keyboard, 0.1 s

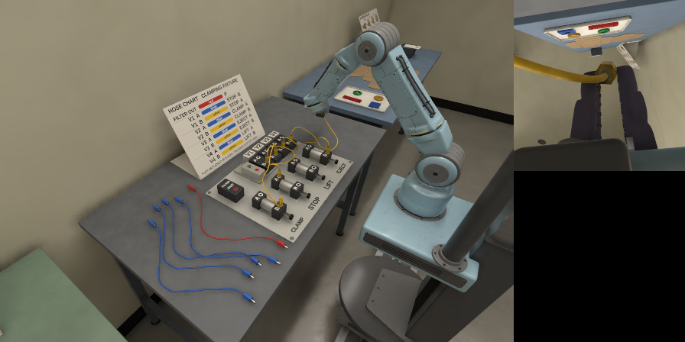R 306 614 1152, 41 58 71, -88 3 48, 14. Base. Camera 747, -1 64 76, 100 1 0

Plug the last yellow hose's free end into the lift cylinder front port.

> a7 r10 s15 k1 e6 l1 x14
